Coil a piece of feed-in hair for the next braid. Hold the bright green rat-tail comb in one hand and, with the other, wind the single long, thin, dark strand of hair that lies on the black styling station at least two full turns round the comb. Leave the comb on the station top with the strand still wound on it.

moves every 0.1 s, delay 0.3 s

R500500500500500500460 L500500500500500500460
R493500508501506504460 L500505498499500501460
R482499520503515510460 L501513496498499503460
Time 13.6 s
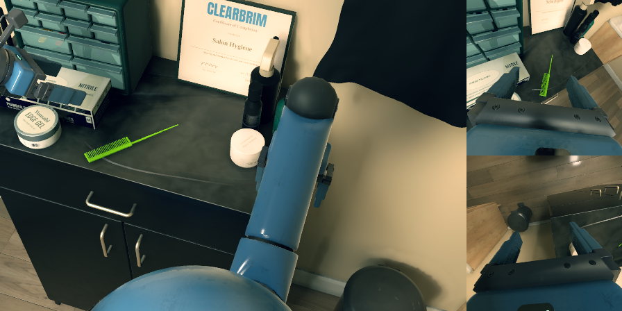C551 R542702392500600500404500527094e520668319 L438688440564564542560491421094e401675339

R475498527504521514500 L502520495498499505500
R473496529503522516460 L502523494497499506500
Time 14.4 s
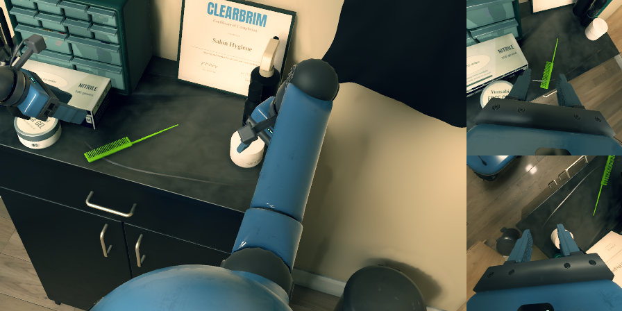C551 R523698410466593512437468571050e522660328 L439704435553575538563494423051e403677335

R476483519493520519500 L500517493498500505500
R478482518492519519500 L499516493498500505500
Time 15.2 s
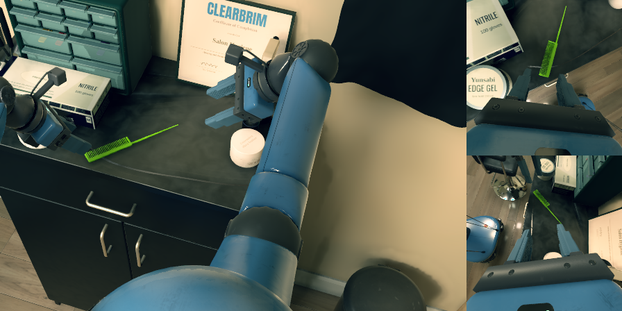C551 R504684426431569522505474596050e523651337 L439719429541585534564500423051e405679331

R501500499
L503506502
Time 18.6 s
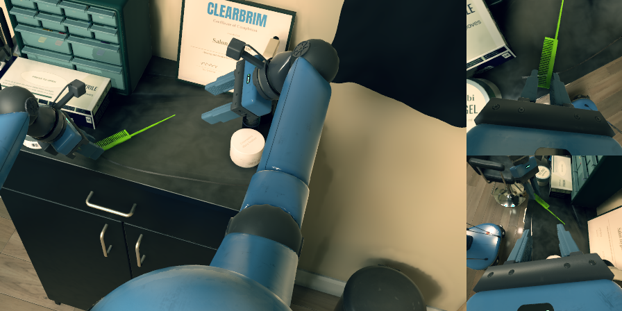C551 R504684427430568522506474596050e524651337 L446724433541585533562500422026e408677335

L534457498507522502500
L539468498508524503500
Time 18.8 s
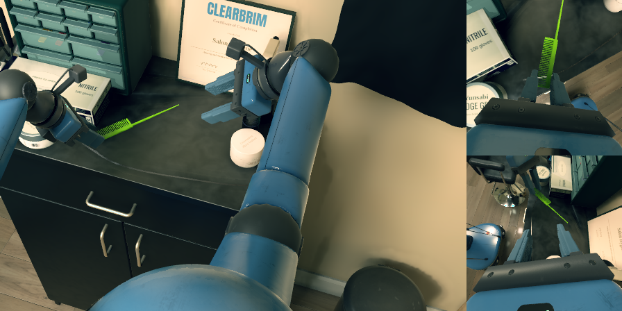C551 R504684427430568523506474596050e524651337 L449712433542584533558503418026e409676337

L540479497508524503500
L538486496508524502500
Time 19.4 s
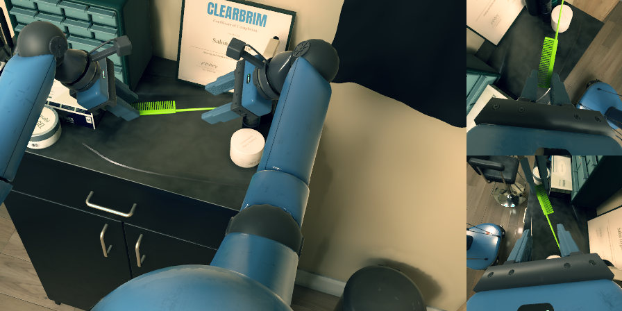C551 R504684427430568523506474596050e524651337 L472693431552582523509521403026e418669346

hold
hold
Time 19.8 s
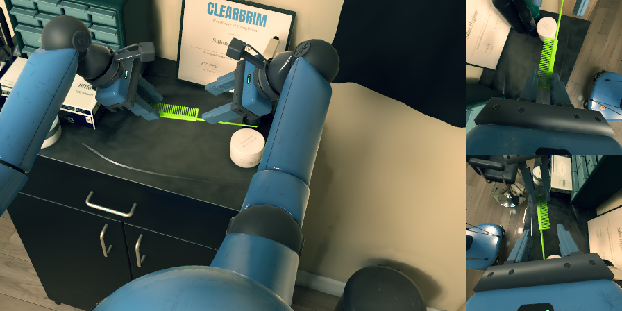C551 R504684427430568523506474596050e524651337 L479693431554582519494526404026e420667348

R491508502500501500500
R482515504500502500500
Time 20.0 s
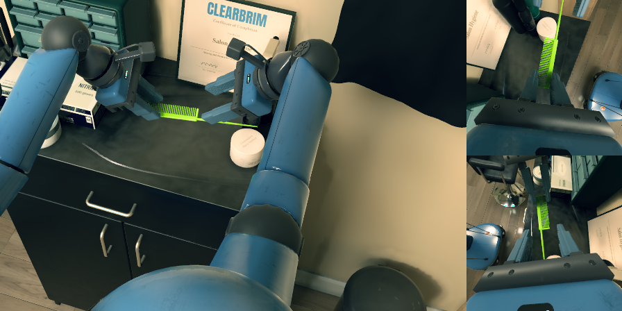C551 R504684427430568523506474596050e524651337 L479693431554582519494526404026e420667348

R482516505
R486513504
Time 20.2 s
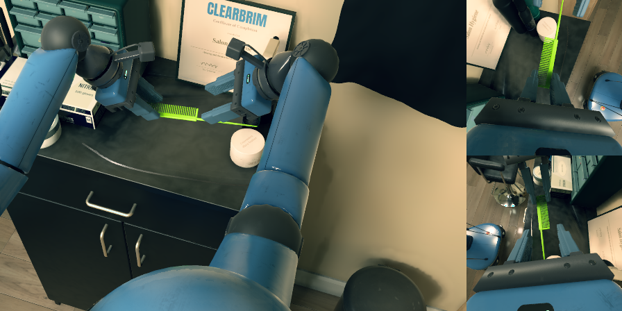C551 R503685427431568523506474596050e523651337 L479692431554582519494526404026e420667348

R489510503
R491509502
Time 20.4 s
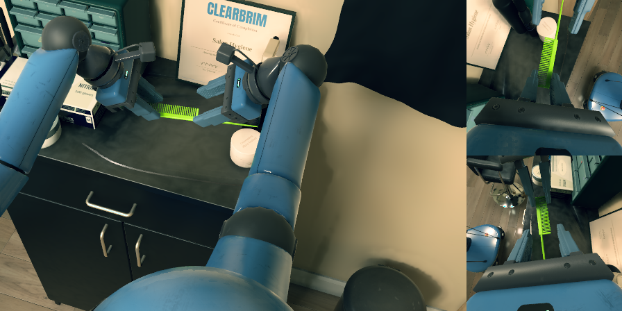C551 R499689428431568524507474596050e521652337 L479693431554582519494526404026e420667348

R495505502
hold
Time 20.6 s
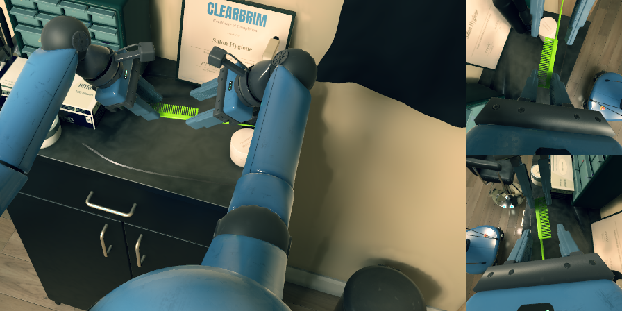C551 R496691429431568524508474596050e520652337 L479693431554582519494526404026e420667348

hold
hold
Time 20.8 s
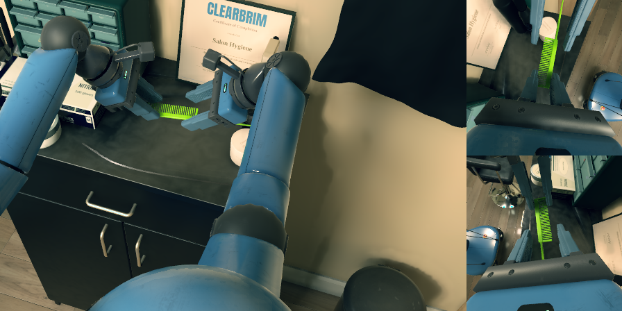C551 R495693429431568524507474596050e519652337 L479693431554582519494526404026e420667348

R500499499500500500460
R500499499500500500460
R500500500500500500460
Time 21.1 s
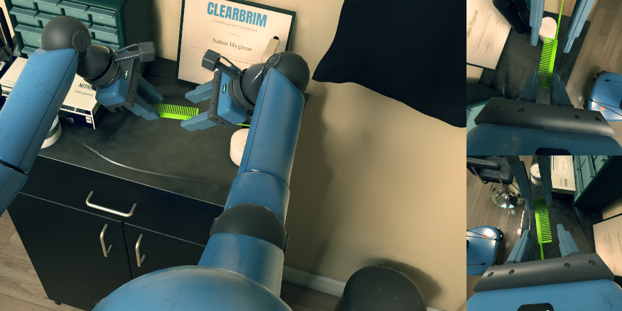C551 R495692429431568524508474596050e519652337 L479693431554582519494526404026e420667348

R500500500
R500499500500500500460
R500499500500500500470
hold
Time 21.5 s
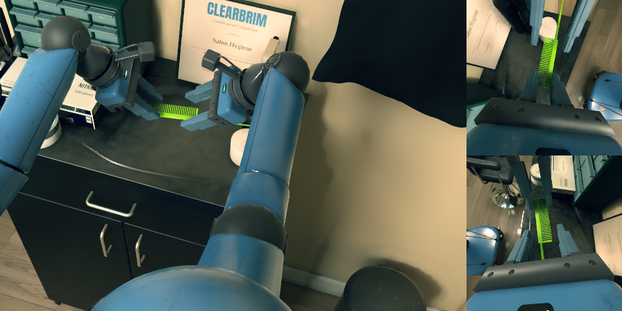C551 R495693430431568524508474596038e519652337 L479693431554582519494526404026e420667348

hold
hold
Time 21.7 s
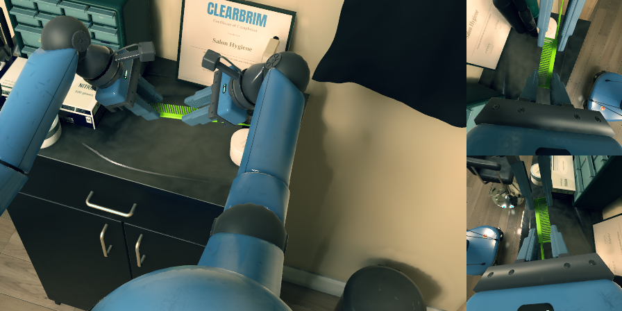C551 R495692430431568524507474596026e519652337 L479693431554582519494526404026e420667348

hold
L500500499500501500524
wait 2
L500500499500500500500
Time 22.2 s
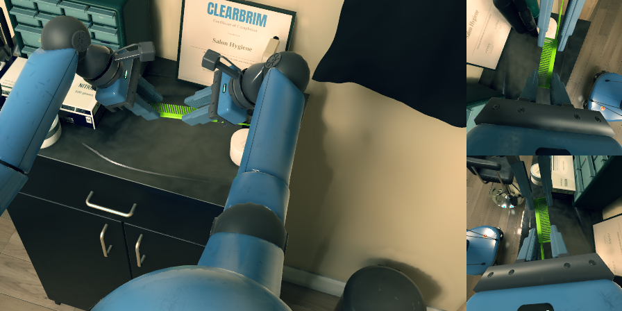C551 R495692430431568524507474596026e519652337 L479692431554582519494526404026e420667348

R500500499
hold
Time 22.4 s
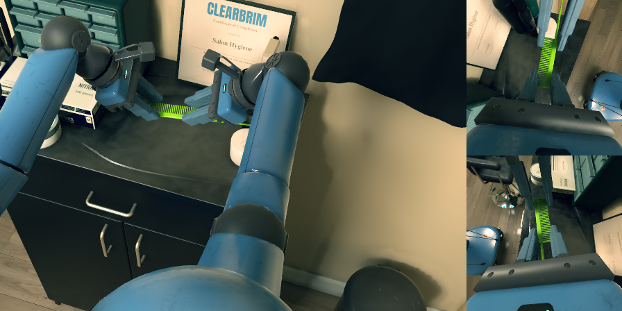C551 R495692430431568524508474596026e519652337 L479693431554582519494526404043e420667348

hold
hold
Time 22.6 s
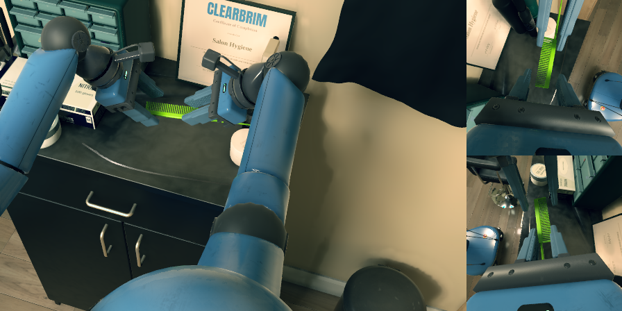C551 R495692430431568524508474596026e519652337 L479693430554582519494526404050e420667348

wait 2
L495494499
L488486497
L478484497
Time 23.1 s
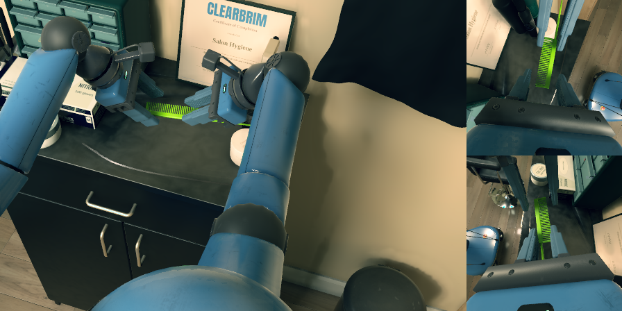C551 R495692430431568524508474596026e519652337 L479693431554582519494526404050e420667348

L467489499
L462504503498502503500
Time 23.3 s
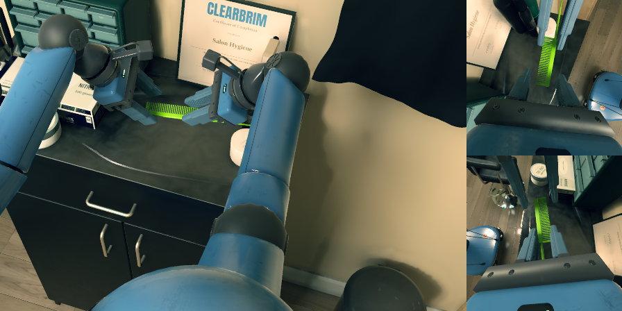C551 R495693430431568524508474596026e519652337 L477690430554582519494526404050e419668348

L463523507494504508500
L467536510492505511500
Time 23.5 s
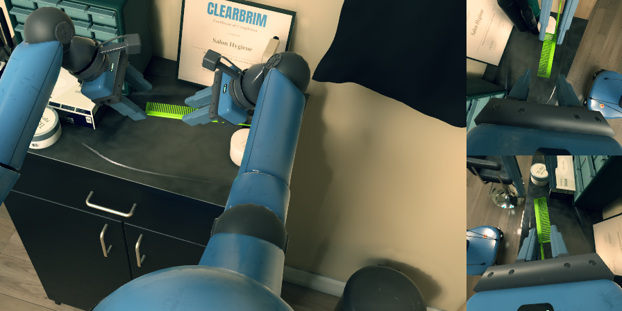C551 R495692429431568524508474596026e519652337 L470687430554582519494526404050e416668348

L470540510493505512500
L473538509494505511500
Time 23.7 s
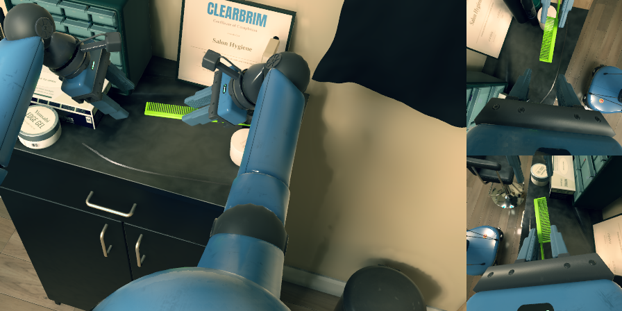C551 R495692429431568524508474596026e519652337 L461692431550585514490522403050e414667350

L476533508495505510500
L478528507495504508500
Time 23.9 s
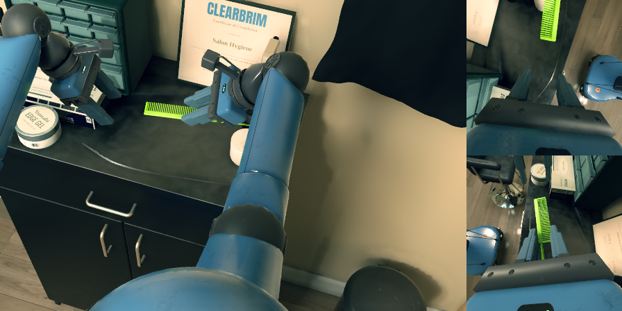C551 R495692430431568524508474596026e519652337 L455701433543590507484515402050e413665353

L481525506496503507500
L483522506497502507500
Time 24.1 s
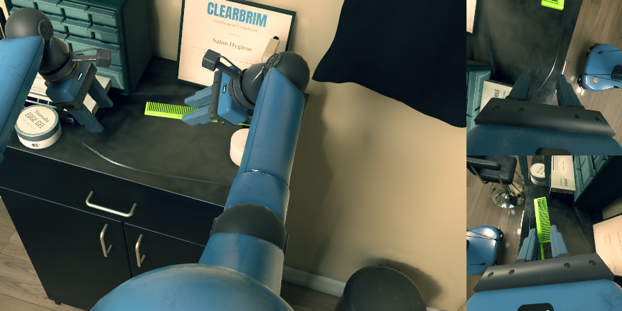C551 R495693430431568524508474596026e519652337 L449709435536593501480509403050e413662356

L485520506497502506500
L489515504498502504500
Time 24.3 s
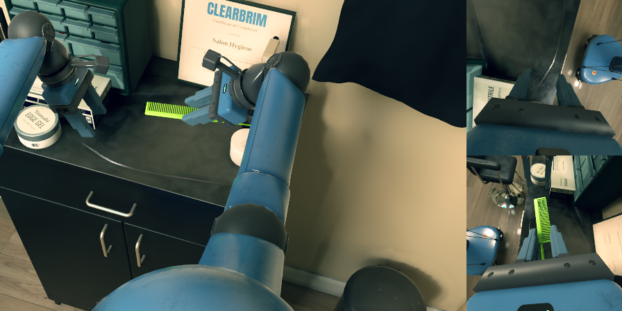C551 R495692429431568524508474596026e519652337 L445715437531595497477505403050e412659360

L495506501
L499500500500500501500
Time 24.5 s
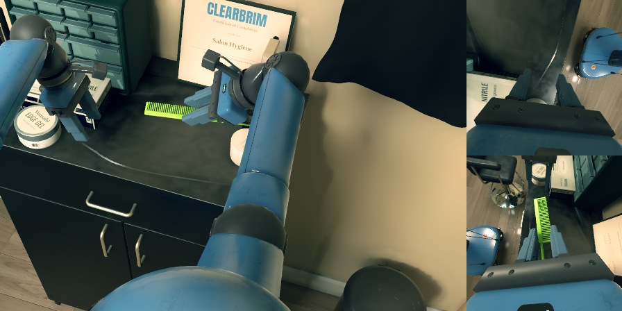C551 R495692429431568524508474596026e519652337 L442719438527596494475501403050e412656363

hold
hold
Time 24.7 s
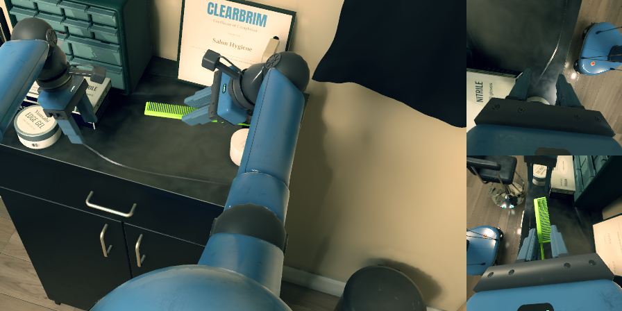C551 R495693430431568524508474596026e519652337 L440721439525596493474500403050e412654364

L504509497500500500470
L508519496
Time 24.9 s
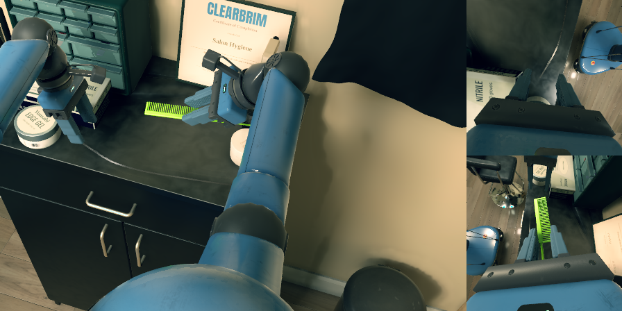C551 R495693430431568524508474596026e519652337 L440721439525597493474500403050e412654365

L508521496
L506517498
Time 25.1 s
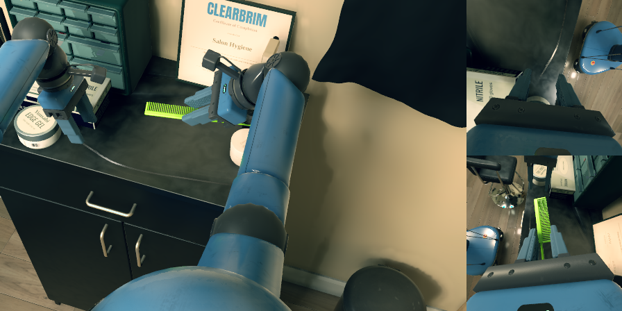C551 R495692429431568524508474596026e519652337 L441723438525597493474500403050e413654364

L504513499
L503509499
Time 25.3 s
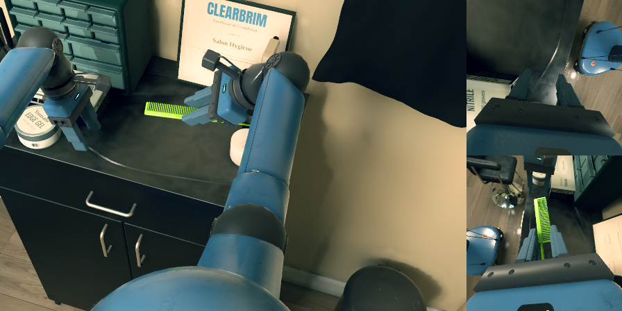C551 R495692429431568524508474596026e519652337 L443727437525597493474499403048e414654365

L502507499
L501506499
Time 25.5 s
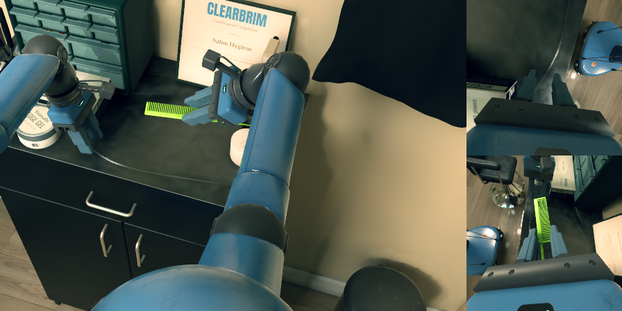C551 R495693430431568524508474596026e519652337 L444731437525597493474500403020e414652366

L501503499
hold
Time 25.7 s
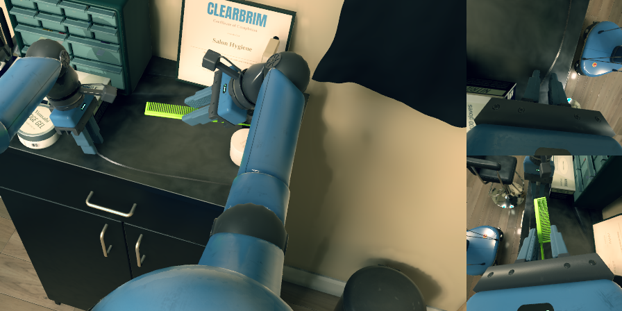C551 R495692429431568524508474596026e519652337 L444732437525597493474500403020e415652366

L500500500
hold
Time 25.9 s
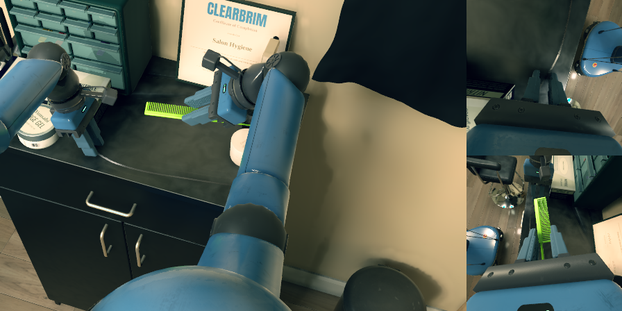C551 R495692429431568524508474596026e519652337 L445733437525597493474500403020e415651366

hold
L500500500500500500486
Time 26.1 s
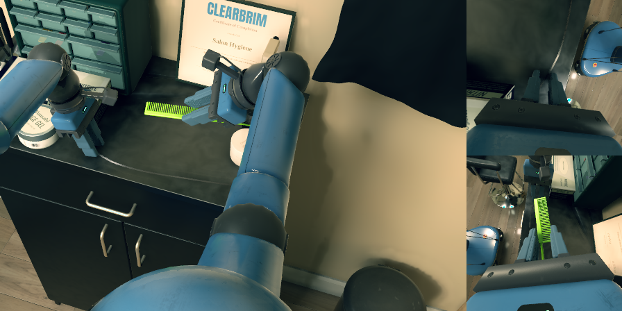C551 R495692429431568524508474596026e519652337 L445733437525597493474500403020e415651366

hold
hold
hold
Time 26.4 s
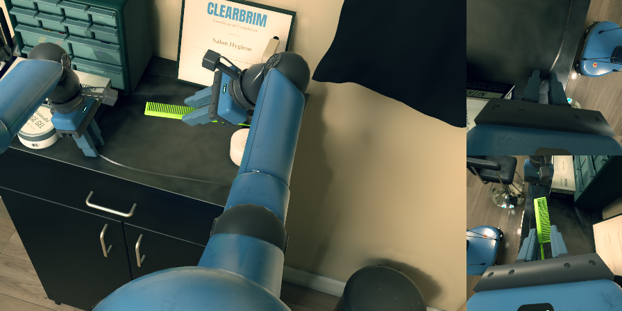C551 R495692429431568524508474596026e519652337 L445733437525597493474500403020e415651367

hold
L500500499500500500497
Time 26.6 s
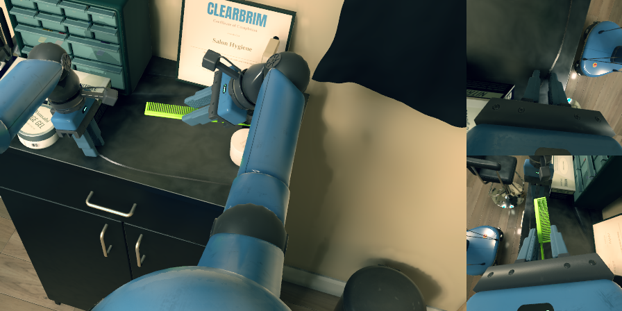C551 R495692429431568524508474596026e519652337 L445733437525597493474500403010e415651367

hold
L500500500500500500505
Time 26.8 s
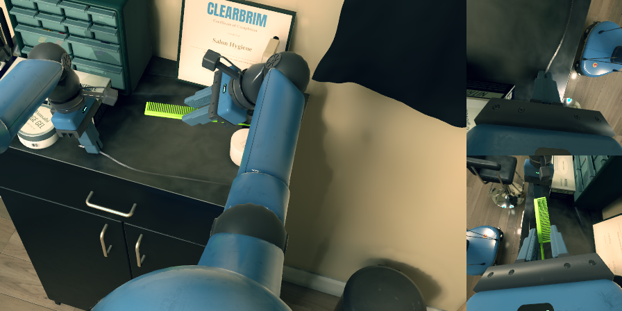C551 R495692430431568524508474596026e519652337 L445733437525597493474500403002e415651367

hold
hold
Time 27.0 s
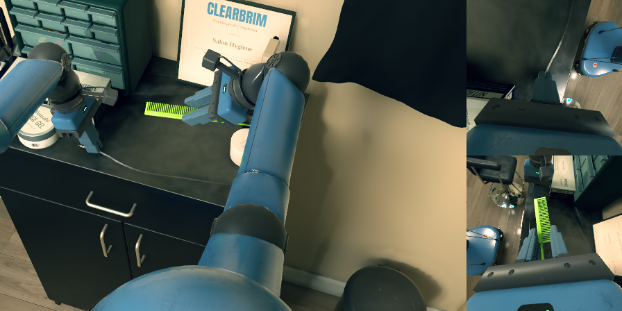C551 R495692429431568524508474596026e519652337 L445733437525597493474500403001e415651366

hold
hold
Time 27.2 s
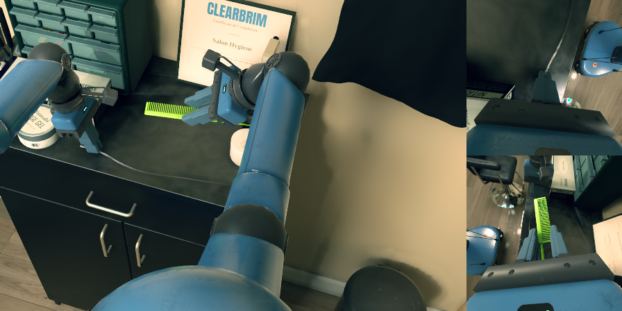C551 R495692429431568524508474596026e519652337 L445733437525597493474500403001e415651367

hold
hold
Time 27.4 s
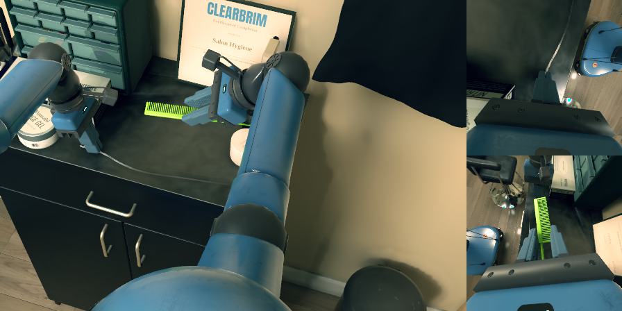C551 R495692429431568524508474596026e519652337 L445733437525597493474500403002e415651367

L500489500
L501476499
L504464495
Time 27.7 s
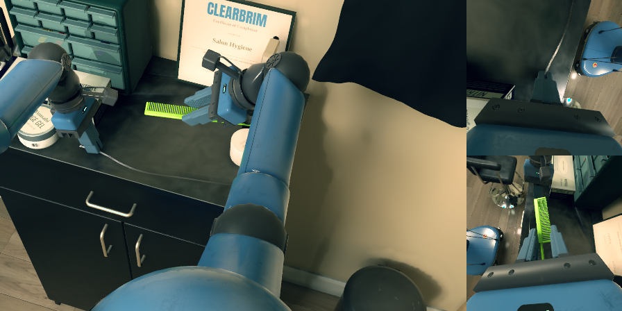C551 R495692429431568524508474596026e519652337 L445733437525597493474500403002e415651367

L508458491500499498500
L513461487499496490500
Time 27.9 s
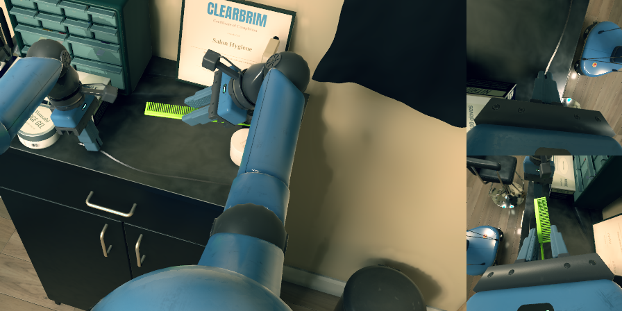C551 R495693430431568524508474596026e519652337 L445728437525597493474500403002e415654364

L517468485498492481500
L520470483497490476500
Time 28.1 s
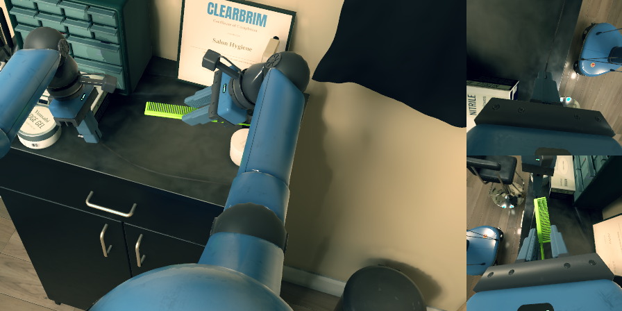C551 R495693430431568524507474596026e519652337 L446719435526596494475501403002e414658361

L522468481496489475500
L523468480496489475500
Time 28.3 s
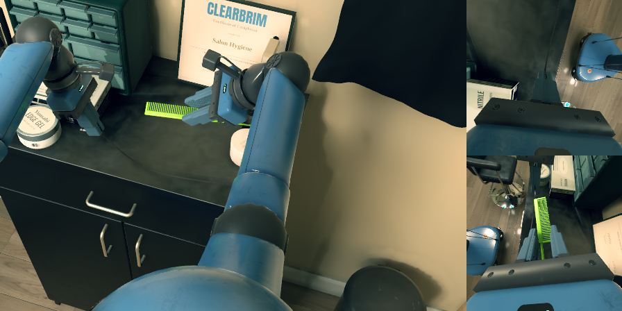C551 R495692429431568524508474596026e519652337 L450712432539592495481503402002e412662357

L525468481497490475500
L526467482498490475500
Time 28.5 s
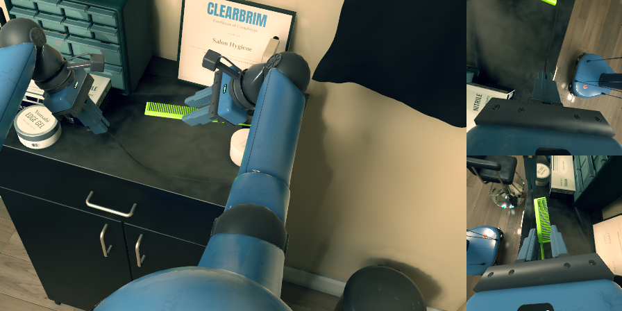C551 R495692429431568524508474596026e519652337 L455705428556583497490503401002e410667352

L527465485499490476500
L532462490500490476500
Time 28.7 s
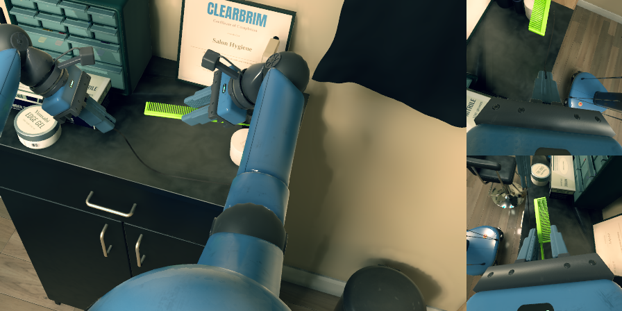C551 R494693430431568524507474596026e519652337 L460698424570572500498502400002e408671346

L536461497501490477500
L532468512501492482500
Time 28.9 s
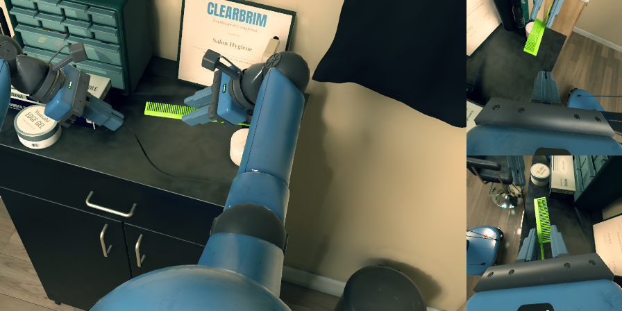C551 R495692429431568524508474596026e519652337 L466690420581558506506501400002e407674340

L525477527501495489500
L518488535
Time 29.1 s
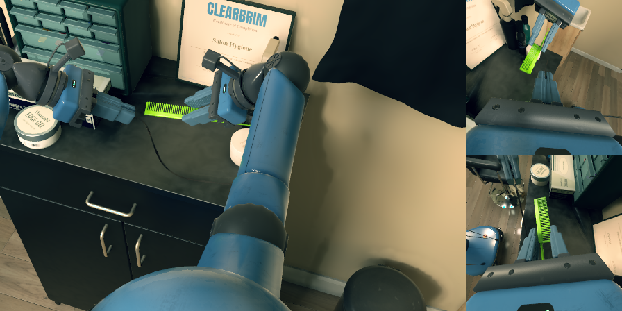C551 R495692429431568524508474596026e519652337 L474682419589544512514501401002e408676336

L512498537500499498500
L507507534
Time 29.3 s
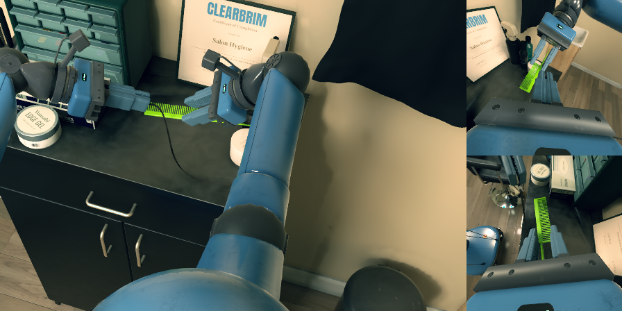C551 R495692429431568524508474596026e519652337 L480677425592536516517500402002e410674340

L503513528
L501509516
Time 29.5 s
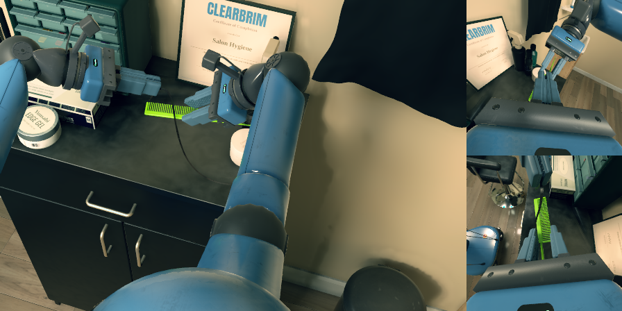C551 R495692430431568524508474596026e519652337 L483676433592534517518500402002e412670347

hold
hold
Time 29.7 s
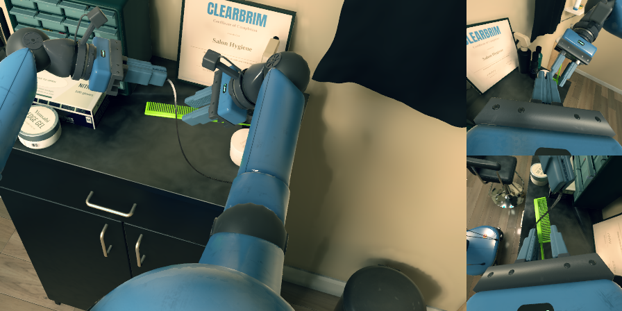C551 R495693430431568524508474596026e519652337 L484679440593534517518499402002e413666352

hold
hold
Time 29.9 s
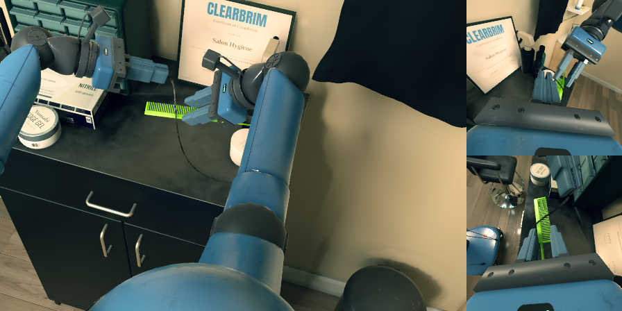C551 R495693430431568524508474596026e519652337 L484680441593534517518499402002e413665353

hold
L501515509
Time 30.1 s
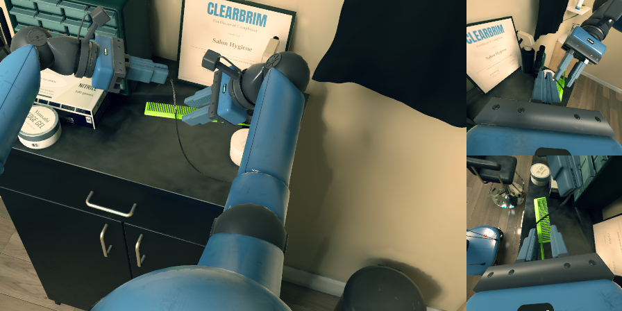C551 R495692429431568524508474596026e519652337 L484680441593534517518500402002e413665353

L502531515
L500538510
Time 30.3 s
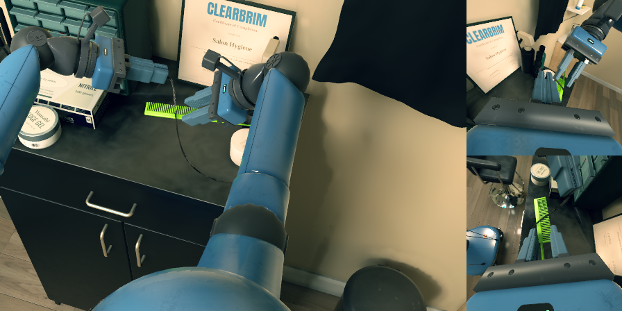C551 R495692429431568524508474596026e519652337 L484680441592534517518500402002e413665353

L498540501
L496537488
